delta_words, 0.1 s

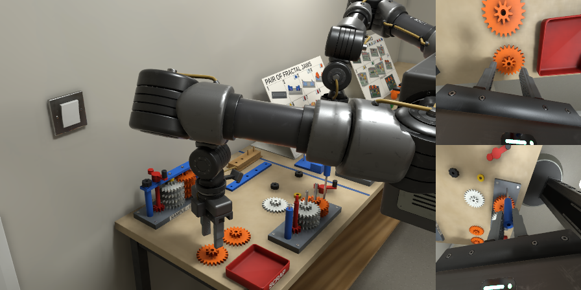R 287 509 1026, -3 99 -12, 97 0 -26, 17. L -23 630 834, 0 100 0, 52 0 -86, 46. Base. Camera 1487, -1 42 91, 100 2 0

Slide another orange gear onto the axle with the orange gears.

R down 2 tipaway 0 close 17 L right 0
